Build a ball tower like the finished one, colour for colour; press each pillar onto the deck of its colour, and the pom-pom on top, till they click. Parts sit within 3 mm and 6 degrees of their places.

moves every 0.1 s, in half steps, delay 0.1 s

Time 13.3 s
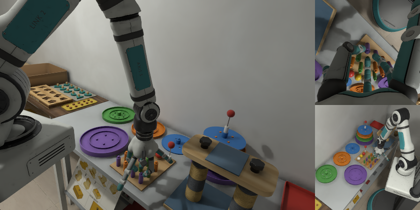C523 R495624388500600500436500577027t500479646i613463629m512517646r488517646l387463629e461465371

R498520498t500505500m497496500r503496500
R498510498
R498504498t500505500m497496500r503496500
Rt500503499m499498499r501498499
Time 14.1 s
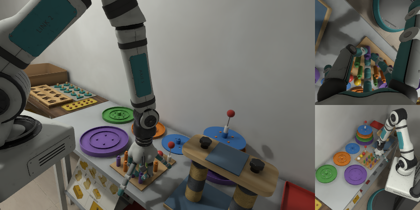C523 R495628388500600500436500577012t500486645i607465634m508512645r492512646l393465634e465469373

Rt500517489i494502505l506502505
Ri494502505l506502505
Rt500518489i494502504l506502504
R500490500t500518488i495502503m490486490r510485489l505502503
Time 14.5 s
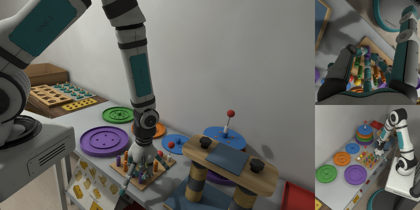C523 R495628388500600500436500577012t500486645i601467639m508512645r492512646l399467639e465469373

R500476500
R496458500i495502503m489486489r511485489l505502503
R491442505t500519488i494502503m489485489l506502503
R477438528500504500500t500519487r512484488
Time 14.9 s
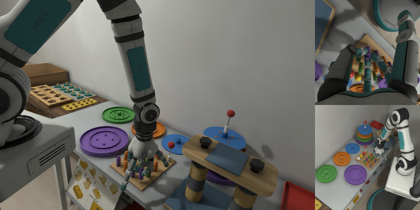C523 R495620389500600500436500577012t500487645i595469643m508512645r492512646l405469643e458464371

R462442550500510500500t500520487i496501502l504501502
R450456569500520500500t500521486i496501502m488484488r512483487l504501502
R441470580500528500500t500522485m488483487r513483486
R439484584500532500500t500521485
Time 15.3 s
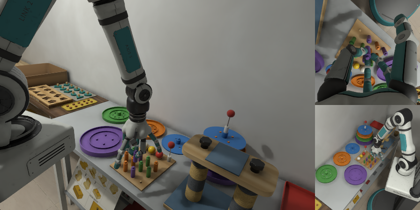C523 R485610403501600500447501585012t500487645i590471645m508511645r492512646l410471645e446458373

R438492586502534502500
R438498586502534502500r512483487
R436502586502532500500
R436506586502532500500t500522485m487483486r513482486
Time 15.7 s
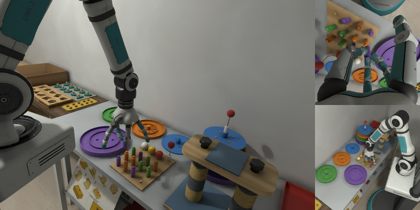C523 R472609422501600500470501595012t500487645i589471645m508511645r492512645l411471645e439459381

R438508586502534502500
R438512586502534502500
R439516584502532502500
R439522582502530500500
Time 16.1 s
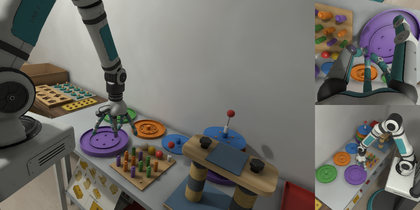C523 R458612441501600499494501600012t500487645i589471645m508511645r492512645l411471645e435463392

R443526580502528500500
R448530571502518502500
R458534558502508502500
R474530537
